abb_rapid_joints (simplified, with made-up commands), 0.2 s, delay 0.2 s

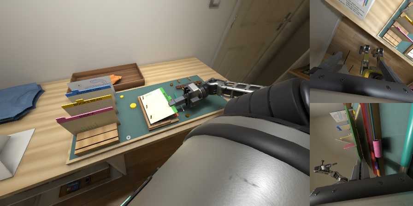R joints 120 120 -143 109 -30 66 -15, 282 -314 78, 36 91 -23, -8 -21 -97, 2. L joints 157 56 -115 112 135 -107 54, 298 248 364, 0 0 -100, 0 -100 0, 110. Torso joints 356. Base. Head -41 48. Camera 99 -52 428, 51 -45 -74, -66 -75 0
T_ROB_R: MoveAbsJ [120.3,120.2,-143.1,109.5,-30.1,65.6,-14.7], v10, fine, tool0;
T_ROB_R: g_MoveTo 1.8;
T_ROB_L: MoveAbsJ [156.9,56.2,-115.2,111.6,134.6,-107.4,54.2], v10, fine, tool0;
T_ROB_L: g_MoveTo 110.0;
Set_torso [355.9];
Set_base [0.0,0.0,0.0];
Set_head [-41.4,47.5];

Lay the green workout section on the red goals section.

T_ROB_R: g_MoveTo 13.8;
